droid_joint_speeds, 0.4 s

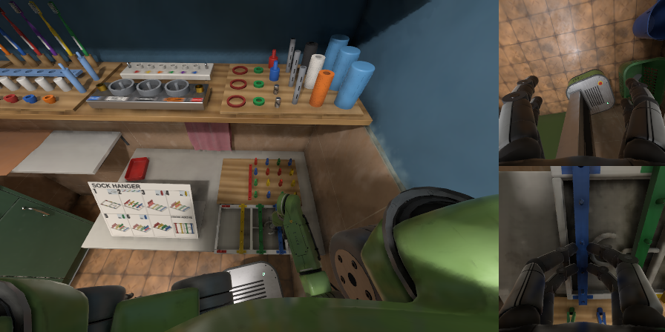R joints 1 -40 37 96 142 113 63, 304 -204 830, -1 -1 -100, 20 98 -1, 11, tips 19 -13 145, 18 15 145, -18 14 145, -18 -13 145. L joints 90 -52 63 82 38 -114 103, 84 439 872, 0 0 -100, 91 -42 0, 126, tips 18 74 147, 18 -74 147, -18 -74 147, -18 74 147. Torso joints 817. Base. Head -12 54. Camera 104 -15 1654, 57 -12 -81, -20 -98 0

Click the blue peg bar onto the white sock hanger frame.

[0.00, 0.01, 0.00, -0.01, 0.00, 0.01, -0.01, 1.00, 0.000, 0.000, 0.000, 0.000, 0.000, 0.000, 0.000, 0.000, 0.000, 0.000, 0.000, 0.000, -0.01, 0.00, 0.00, 0.00, 0.00, 0.00, 0.01, 0.00, 0.000, 0.000, 0.000, 0.000, 0.000, 0.000, 0.000, 0.000, 0.000, 0.000, 0.000, 0.000, 0.001, 0.000, 0.000, 0.000, 0.00, 0.00]
